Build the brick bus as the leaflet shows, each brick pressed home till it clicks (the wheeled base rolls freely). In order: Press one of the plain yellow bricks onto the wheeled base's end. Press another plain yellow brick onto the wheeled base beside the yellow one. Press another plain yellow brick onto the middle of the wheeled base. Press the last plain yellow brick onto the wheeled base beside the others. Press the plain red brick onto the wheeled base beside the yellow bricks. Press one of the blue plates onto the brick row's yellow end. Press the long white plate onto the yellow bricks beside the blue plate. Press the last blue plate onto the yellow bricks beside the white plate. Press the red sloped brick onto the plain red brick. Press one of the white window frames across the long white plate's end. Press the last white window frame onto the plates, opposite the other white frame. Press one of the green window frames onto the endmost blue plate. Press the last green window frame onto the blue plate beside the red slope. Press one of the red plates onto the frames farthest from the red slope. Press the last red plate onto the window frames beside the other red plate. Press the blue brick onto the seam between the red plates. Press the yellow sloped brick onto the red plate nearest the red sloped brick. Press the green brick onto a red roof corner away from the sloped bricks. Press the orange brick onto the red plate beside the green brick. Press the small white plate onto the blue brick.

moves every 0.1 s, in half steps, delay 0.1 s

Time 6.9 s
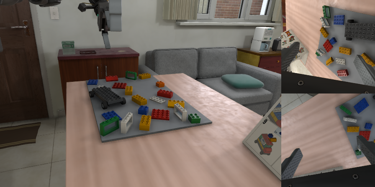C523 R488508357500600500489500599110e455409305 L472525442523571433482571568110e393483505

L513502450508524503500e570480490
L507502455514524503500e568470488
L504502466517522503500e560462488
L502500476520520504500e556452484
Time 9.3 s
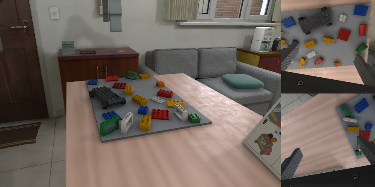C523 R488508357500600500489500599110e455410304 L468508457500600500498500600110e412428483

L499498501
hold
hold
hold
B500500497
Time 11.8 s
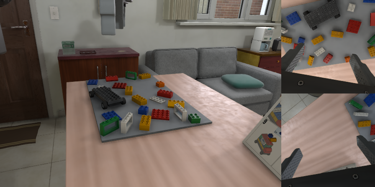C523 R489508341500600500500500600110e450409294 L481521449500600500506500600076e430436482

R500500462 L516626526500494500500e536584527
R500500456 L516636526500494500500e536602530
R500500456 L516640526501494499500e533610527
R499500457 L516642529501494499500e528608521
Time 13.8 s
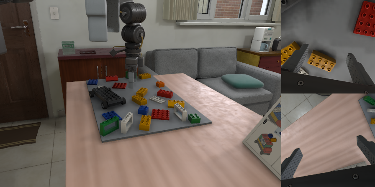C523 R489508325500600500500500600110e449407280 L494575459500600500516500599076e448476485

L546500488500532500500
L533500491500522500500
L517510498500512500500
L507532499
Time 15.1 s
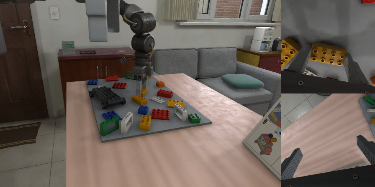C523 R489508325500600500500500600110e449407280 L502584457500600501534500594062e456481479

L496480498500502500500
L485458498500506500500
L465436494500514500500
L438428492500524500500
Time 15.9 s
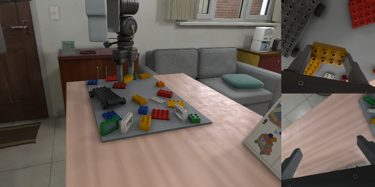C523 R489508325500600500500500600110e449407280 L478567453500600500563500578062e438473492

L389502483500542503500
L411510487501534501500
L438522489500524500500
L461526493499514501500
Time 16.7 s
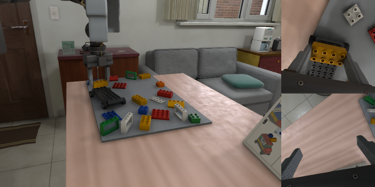C523 R489508325500600500500500600110e449406280 L456573450500600500582500558062e427478497

hold
hold
L501506501
L500512503500502500500
L500510503
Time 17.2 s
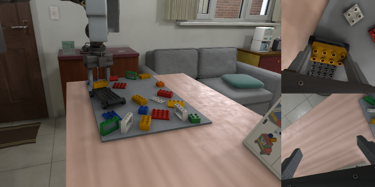C523 R489508325500600500500500600110e449406280 L457574451500600500582500558062e427479497

L500506500
L500504500
L501506501
L500510503
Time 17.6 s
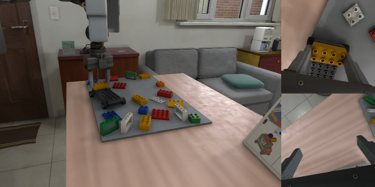C523 R489508325500600500500500600110e449406280 L457575451500600500582500557062e428479497

L500516503501500501500
L498524504
L498528504
L498526504
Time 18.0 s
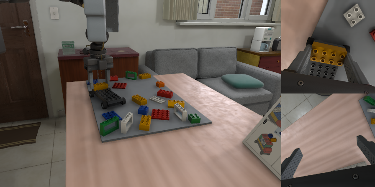C523 R489508324500600500500500600110e450406280 L457576451500600500582500557062e428480496

hold
hold
L498514504
L499502501500500500514
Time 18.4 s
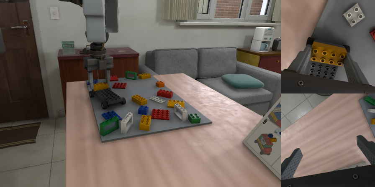C523 R489508324500600500500500600110e450407280 L457576451500600500582500557062e428480496

L500500500
hold
hold
L500496497
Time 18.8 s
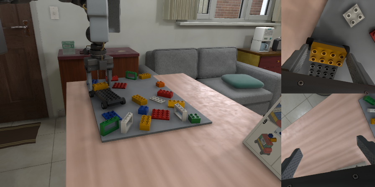C523 R489508325500600500500500600110e449407280 L457576451500600500582500557076e428480496

L500486500
L503472503
L511454515
L522444529500498500495
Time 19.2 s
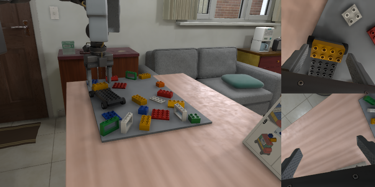C523 R489508325500600500500500600110e449406280 L458569453500600500582500557076e426478497

L536456551
L550476568
L566492589
L577498603
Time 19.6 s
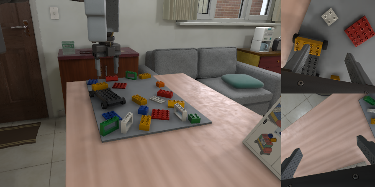C523 R489508325500600500500500600110e449406280 L467564466500600500582500558071e421477499

L581502610
L581502610501498499500
L582506609
L584512611e566492471
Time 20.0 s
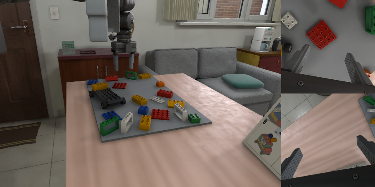C523 R489508325500600500500500600110e449406280 L486565491499600499581501559071e428476496

L580520609
L577526603
L565530587503498500500
L555530574
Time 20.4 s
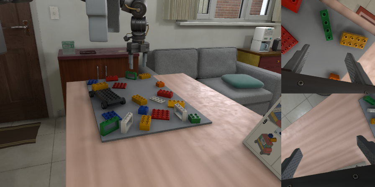C523 R489508325500600500500500600110e449407280 L500570511499600499580501559071e446479487

L538524552
L526516533
L514508517e534534463
L507504507501500499500e515518484
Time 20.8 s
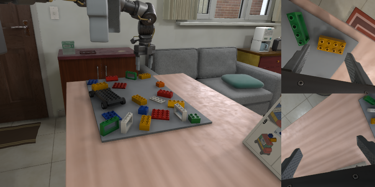C523 R489508325500600500500500600110e449407280 L505573517499600500580501559071e460487476

Le503506497
L500500500
hold
hold
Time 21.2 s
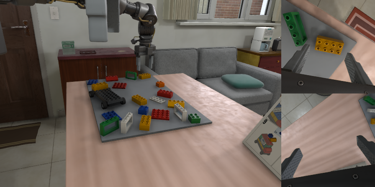C523 R489508325500600500500500600110e449407280 L505573517500600500580500560071e460488475

L501516501
L501534501
L501544501
L501542501
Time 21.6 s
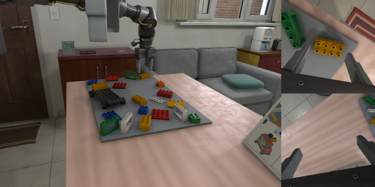C523 R489508325500600500500500600110e449407280 L505580518500600500580500560071e461493473

L500534500
L499522501500500500480
L500508500
hold
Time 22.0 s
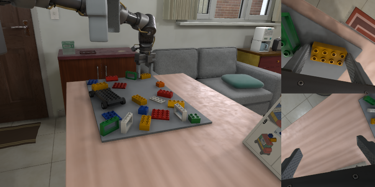C523 R489508325500600500500500600110e449407280 L505584518499600500580501560071e462498472

hold
hold
hold
L500498500
L500486500
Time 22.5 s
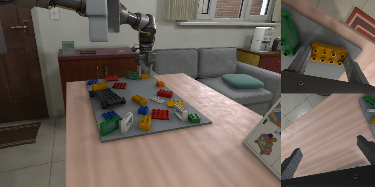C523 R489508325500600500500500600110e449407280 L505583518500600500580500560062e462498472

L499472499
L495448491
L487430480
L476432462
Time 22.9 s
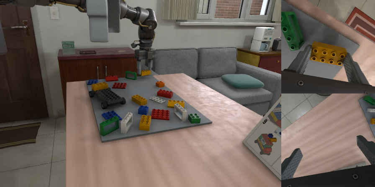C523 R489508325500600500500500600110e449407280 L505574516500600500580500560062e458488477

L465448445
L455470428
L445488412
L440500400499502501500
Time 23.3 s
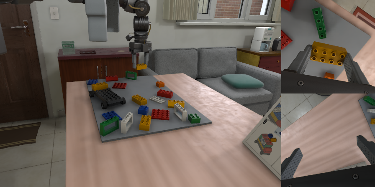C523 R489508325500600500500500600110e449407280 L496567503500600501580500559062e439480491

L437502394e438488530
L435502391e451484524
L430502390
L432502389
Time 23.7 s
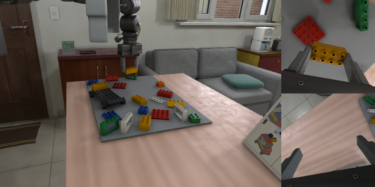C523 R489508325500600500500500600110e449407280 L484567481501600501581499558062e429478496

L432504391497500503500
R500500500 L432504391497502503500
L433504393
L438504402
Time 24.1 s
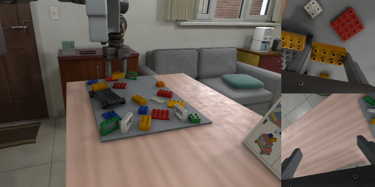C523 R489508325500600500500500600110e449407280 L470567459501600501582499558062e428480497

L447502413e533494486
L458502435e533492483
L472504455e529490484
L482508475e517490492
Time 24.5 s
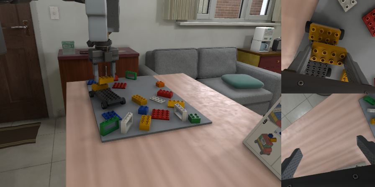C523 R489508325500600500500500600110e449407280 L462567445500600500582500558062e434478494

L492512488e512494495
L496510496
hold
L500500500
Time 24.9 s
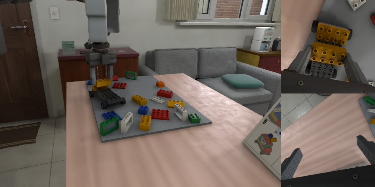C523 R489508325500600500500500600110e449407280 L461569444500600500582500558062e435478493

hold
hold
L500510500500502500500
L501520501
L500526500
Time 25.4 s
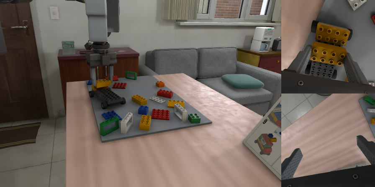C523 R489508325500600500500500600110e449407280 L461571444499600500582500557062e435479493

L499526501
L499518501
L499508501
L501504501
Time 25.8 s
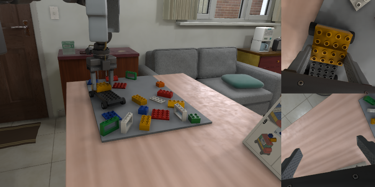C523 R489508325500600500500500600110e449407280 L461575444500600500582500557062e436481493

L501504501
L500510503
L500518503
L498524504
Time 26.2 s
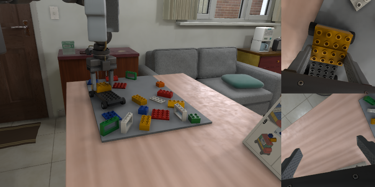C523 R489508324500600500500500600110e449407280 L461576444500600500582500557062e436481493

L498528504
L498526504
hold
hold
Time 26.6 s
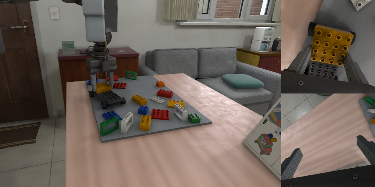C523 R489508324500600500500500600110e449407280 L461576444500600500582500557062e436481493

hold
L500514503
L500504500500500500514
L500502500
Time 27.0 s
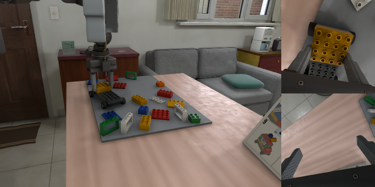C523 R489508325500600500500500600110e449407280 L461576445500600500582500557072e436482493

L500500500
hold
L499494499
L500486500
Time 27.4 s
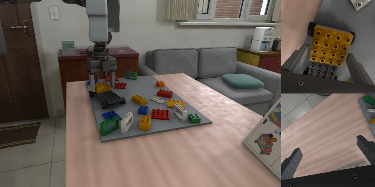C523 R489508325500600500500500600110e449407280 L461576444500600500582500557076e436481493

L501476501500502500500
L504470499500504500500
L507470496500510500500
L519480494501522501500
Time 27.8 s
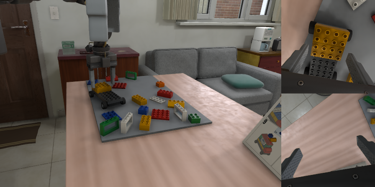C523 R489508325500600500500500600110e449407280 L462570444500600500584500554076e435479493

L530492491501536501500e527486485
L546500490500552500500e535488479
L559502487500564500500e542490475
L564500484500574500500e546492471
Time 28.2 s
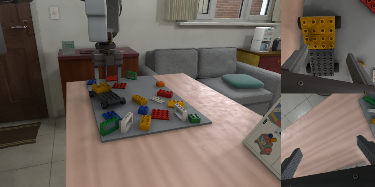C523 R489508325500600500500500600110e449407280 L472569442499600500599500516076e442477489

L569500483500580500500e546492471
L570500481499582499500e545494466
L570500481499584499500e545492463
L567500484500582500500
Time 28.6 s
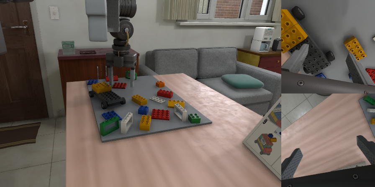C523 R489508325500600500500500600110e449407280 L487569439499600500591500459076e452475482

L567500484501576499500
L557510485501566499500
L544520489499554499500
L530528494499538499500
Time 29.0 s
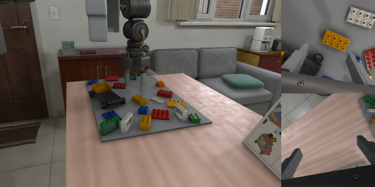C523 R489508325500600500500500600110e449407280 L497571436499600500568501426076e460475475

L519528496500524500500
L509520497
hold
L500500500500500497500
